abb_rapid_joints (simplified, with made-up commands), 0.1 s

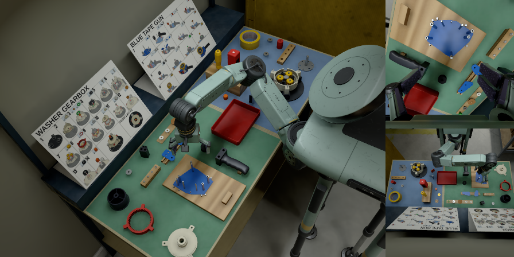R joints 29 116 -69 106 -58 102 -33, 581 218 141, -1 -1 -100, 88 47 -1, 116. Torso joints 571. Base. Camera 39 795 1343, 40 -45 -80, -82 -56 -10
MoveAbsJ [28.9,115.6,-68.7,105.6,-58.4,101.9,-33.3], v10, fine, tool0;
g_MoveTo 116.4;
Set_torso [571.3];
Set_base [0.0,0.0,0.0];

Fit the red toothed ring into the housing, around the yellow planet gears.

MoveAbsJ [17.5,115.9,-73.4,97.1,-61.4,101.5,-30.8], v500, fine, tool0;
